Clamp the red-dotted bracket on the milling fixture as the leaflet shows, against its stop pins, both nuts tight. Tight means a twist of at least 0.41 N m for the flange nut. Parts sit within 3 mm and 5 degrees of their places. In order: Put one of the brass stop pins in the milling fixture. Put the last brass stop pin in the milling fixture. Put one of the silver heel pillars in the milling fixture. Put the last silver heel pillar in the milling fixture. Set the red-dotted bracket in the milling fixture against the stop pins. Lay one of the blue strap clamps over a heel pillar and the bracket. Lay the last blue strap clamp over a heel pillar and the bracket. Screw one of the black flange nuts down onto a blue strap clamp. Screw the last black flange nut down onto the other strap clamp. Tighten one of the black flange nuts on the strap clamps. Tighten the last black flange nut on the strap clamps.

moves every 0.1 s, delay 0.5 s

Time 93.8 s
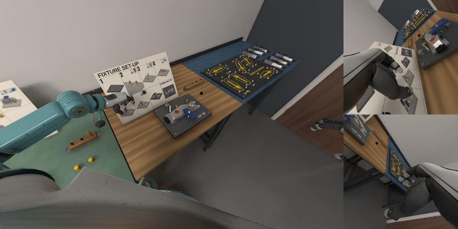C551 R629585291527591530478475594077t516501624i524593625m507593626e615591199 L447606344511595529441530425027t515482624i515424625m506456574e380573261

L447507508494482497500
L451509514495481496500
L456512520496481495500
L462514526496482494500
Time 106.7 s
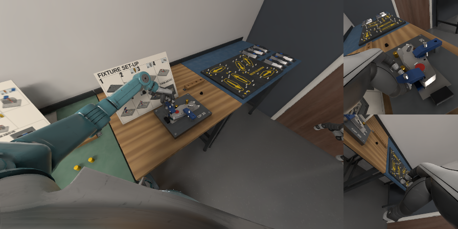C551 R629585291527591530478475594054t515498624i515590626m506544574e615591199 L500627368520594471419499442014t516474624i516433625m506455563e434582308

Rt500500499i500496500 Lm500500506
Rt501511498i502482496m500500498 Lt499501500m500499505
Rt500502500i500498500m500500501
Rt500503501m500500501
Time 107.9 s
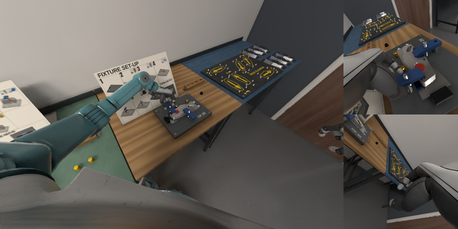C551 R629585292527592530478475594019t516523625i515569626m506544575e615591200 L500626368520594472419500442024t515480624i515427625m506456574e433582308

R520530528497498502500 L467483487518499502500
R521531526497498501500e500500528 L468483487518497503500
R521532523497499499500 L468483487518495503500
R519530519497499498500 L468481488515492503500
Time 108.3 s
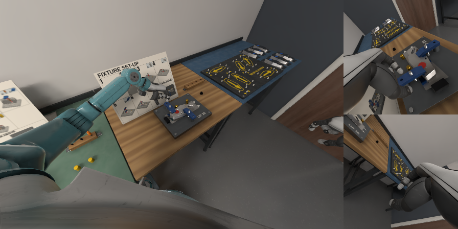C551 R636594303520593530475476594019t516523625i516570626m506544574e618589207 L490616365519598490419509442024t515480624i515426625m506456574e417583301

R518526515497500498500 L467480489511488502500
R513519510497500498500 L470480490508486501500
R506509505 L475483491506486500500
L483488494504490500500
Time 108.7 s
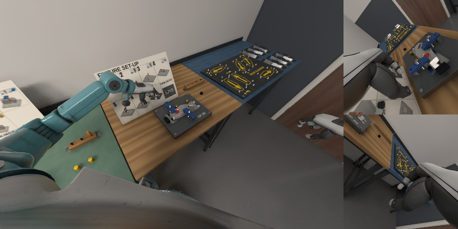C551 R645607314516595526473479594019t516523625i516570626m506544574e620588218 L475608360515597518421523444024t515480624i515426625m506456574e398580289

L492495498502495500500
hold
hold
hold
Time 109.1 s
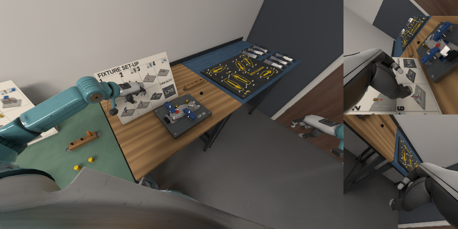C551 R652618321518596521472484595019t516523625i516570626m506544574e620587227 L461600356507592537429531437024t515480624i515426625m506456574e385573277

B500499502
B501496506
B502493512
L501500500 B504489519
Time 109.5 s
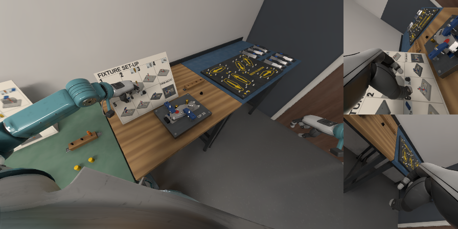C551 R653619321518596521471484595019t516523625i516570626m506544574e620587228 L457596355504591542436534431024t515480624i515426625m506456574e383571273

B505486525
B506482531
B507479537
B509476542
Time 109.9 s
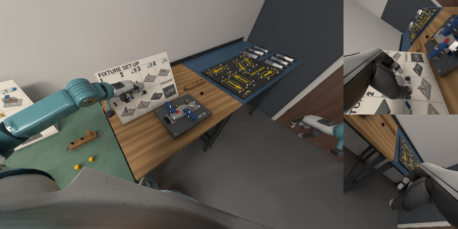C551 R653618321518596521471484595019t516523625i516570626m506544574e620587228 L457597355504591542436534431024t515480624i515426625m506456574e383571273

B510473548
B511470553
B512468558
B513465562
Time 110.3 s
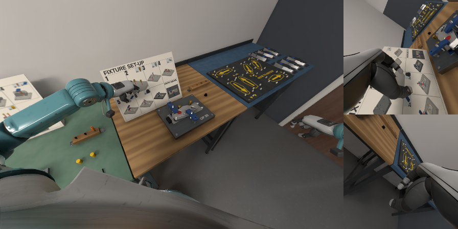C551 R653618321518596521471485595019t516523625i516570626m506544574e620587228 L457597354504591542436534431024t515480624i515426625m506456574e383571273

B514463566
B514461569
B515460573
B516458576
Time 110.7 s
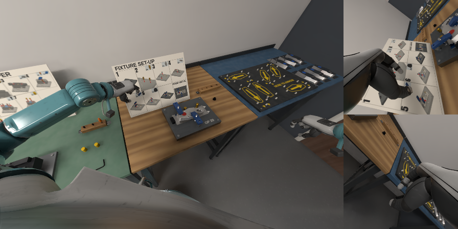C551 R653619321518596521472485595019t516523625i516570626m506544574e620587228 L457597354504591542436534431024t515480624i515426625m506456574e383571273

B517456578
B518455579
B518455580
B518455582
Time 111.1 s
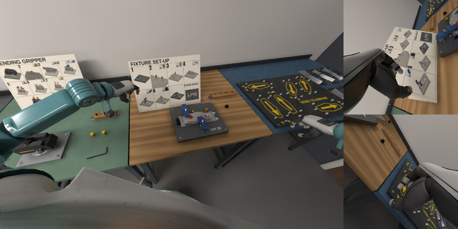C551 R653619321518596521472485595019t516523625i516570626m506544574e620587228 L457596354504591542436534431024t515480624i515426625m506456574e383571273

B518455582
R500500500 B518455582
B518455581
B517455580
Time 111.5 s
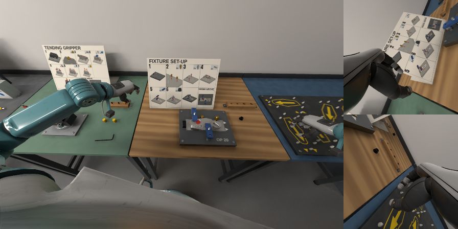C551 R653619321518596521472485595019t516523625i516570626m506544574e620587228 L457596355504591542436534431024t515480624i515426625m506456574e383571273

B517456578
B516458576
B516460573
B515461570
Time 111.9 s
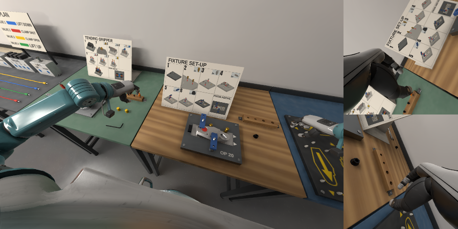C551 R653619321518596521472485595019t516523625i516570626m506544574e620587228 L457596355504591542436534431024t515480624i515426625m506456574e383571273

B514463566
B513465562
B512467558
B511470554
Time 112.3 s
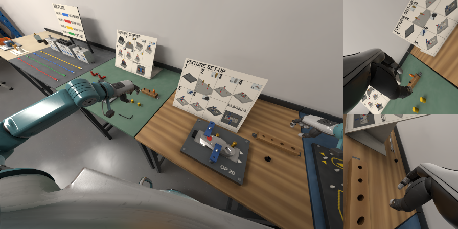C551 R653619321518596521472485595019t516523625i516570626m506544574e619587228 L457596355504591542436534431024t515480624i515426625m506456574e383571273

B510473549
B508476543
B507479537
B506482531
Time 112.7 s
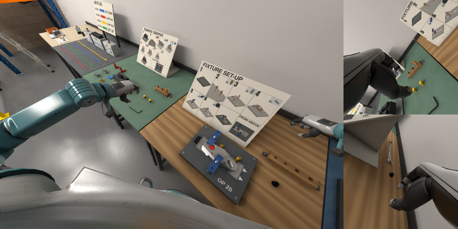C551 R653619321518596521472485595019t516523625i516570626m506544574e619587228 L457596355504591542436534431024t515480624i515426625m506456574e383571273

B505485526
B504489520
B502493513
B501496507
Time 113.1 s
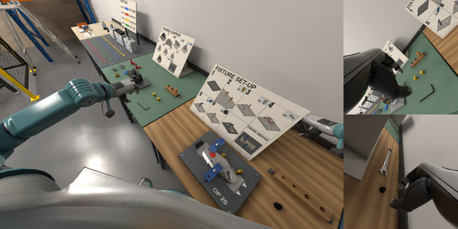C551 R653619321518596521472485595019t516523625i516570626m506544574e620587228 L457597354504591542436534431024t515480624i515426625m506456574e383571273

hold
hold
hold
hold
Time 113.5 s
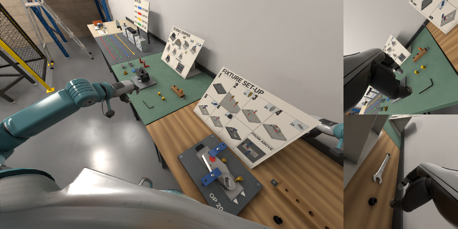C551 R653619321518596521472485595019t516523625i516570626m506544574e619587228 L457597354504591542436534431024t515480624i515426625m506456574e383571273

hold
R501508499497500503500
R502517498493501506500
R502524498490501509500
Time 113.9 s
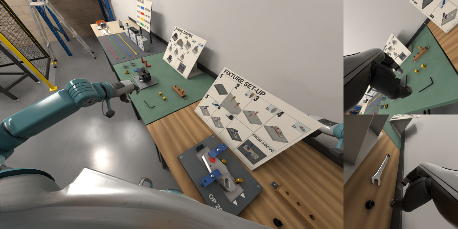C551 R653619321518596521471484595019t516523625i516570626m506544574e620587228 L457597354504591542436534431024t515480624i515426625m506456574e383571273

R503528497489501510500
R503530497490501509500
R502530498491501507500
R500526499495500504500
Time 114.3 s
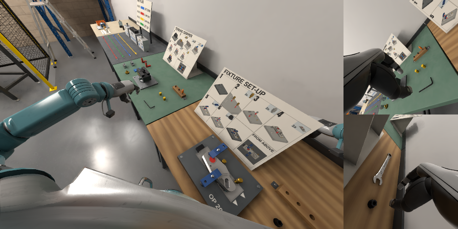C551 R653621321515597518472487595019t516523625i516570626m506544574e620587229 L457597355504591542436534431024t515480624i515426625m506456574e383571273

R500520499
R500512499
hold
hold
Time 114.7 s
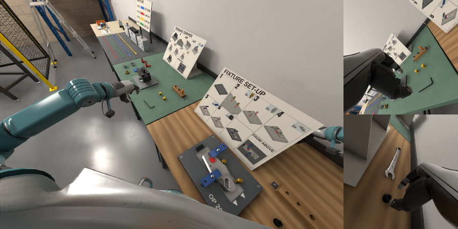C551 R654633319502600503475498597019t516523625i516570626m506544574e620584237 L457597354504591542436534431024t515480624i515426625m506456574e383571273

hold
Rt500507500i500494500
Rt499513500i500488500
Rt500505500i500494500
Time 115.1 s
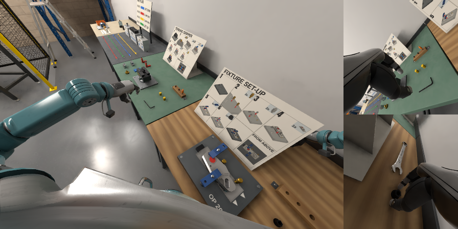C551 R653641318500600500474500597019t516523625i516570626m506544574e618584242 L457597354504591542436534431024t515480624i515426625m506456574e383571273

Rt500507498i500493498m500500499
Rt501512496i502489496m500500497
Rt502518495i503484495
R500494500t501516495m500500497
R500484500i502485495m500500497
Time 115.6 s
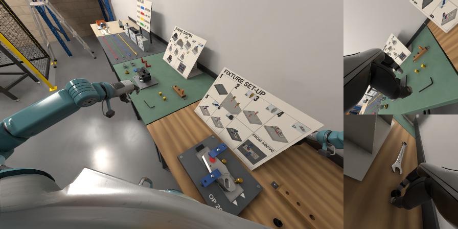C551 R653641318500600500474500597007t515531625i515563626m506543574e618584242 L457597354504591542436534431024t515480624i515426625m506456574e383571273

R500476496502500497500m500500497
R498472489507500493500m500500497
R496472484511500490500
R495474482512500488500t502514495m500500497
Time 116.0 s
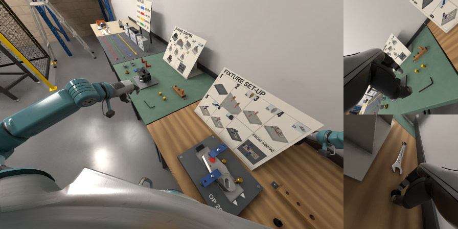C551 R653640318500600500474500597003t515534624i516560625m506544572e618584242 L457597354504591542436534431024t515480624i515426625m506456574e383571273

R495477483512500489500
R496480484511500490500m500500497
R497486488508500492500
Rm500501497
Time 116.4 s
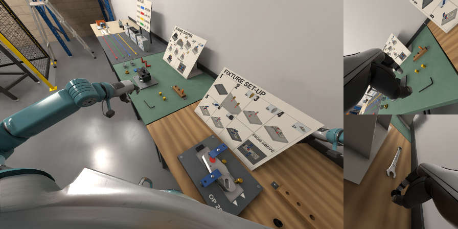C551 R653630316507599507474495597003t515534624i516560625m506544568e620585233 L457597354504591542436534431024t515480624i515426625m506456574e383571273

hold
hold
R500500500
B499501500
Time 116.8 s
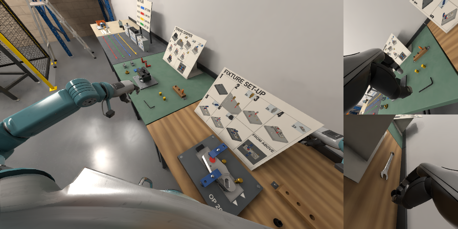C551 R652620309523594523473483595003t515534624i516560625m507544565e619589215 L457597354504591542436534431024t515480624i515426625m506456574e383571273

B493504497
B483509493
B471515488
B460521484
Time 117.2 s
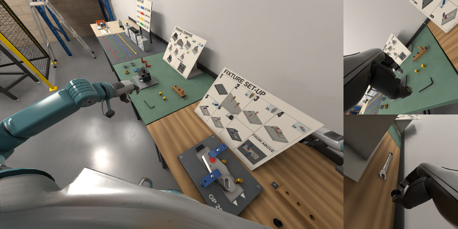C551 R652619309525594525473482594004t515534624i516560625m507545563e618590212 L457597354504591542436534431024t515480624i515426625m506456574e383571273

B453526481
B449528479
B449528479
B452527480
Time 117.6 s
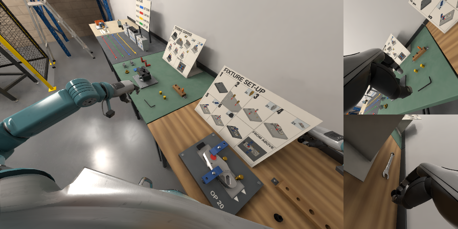C551 R652620308525594525473482595004t515534624i516560625m507545563e619590213 L456597354504591541436534431024t515480624i515426625m506456574e383571273

B457523482
B465518485
B476513490
B489507495
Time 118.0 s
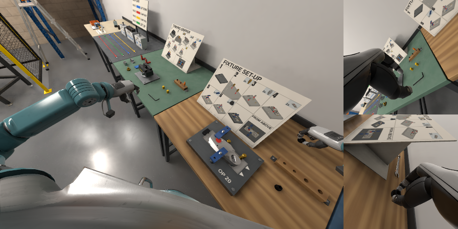C551 R652619309525594525473482594004t515534624i516560625m507545563e621590215 L457597354504591542436534431024t515480624i515426625m506456574e385571275

hold
hold
hold
hold
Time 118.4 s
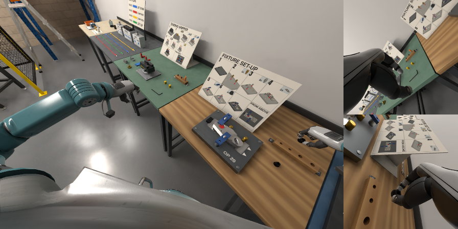C551 R652619309525594525473482594004t515534624i516560625m507545563e620590214 L457596355504591542436534431024t515480624i515426625m506456574e384571274

Rt503514496
hold
hold
hold
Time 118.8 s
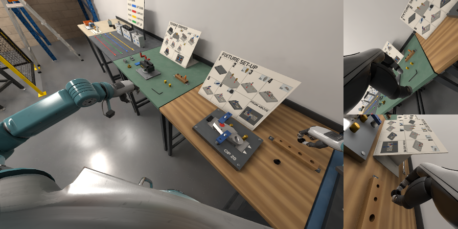C551 R652620309525594525473482595004t515534624i516560625m507545563e618590211 L457597354504591541436534431024t515480624i515426625m506456574e383571273

R498500501
R490499505501496499500
R480498510501492498500
R469497515502489497500
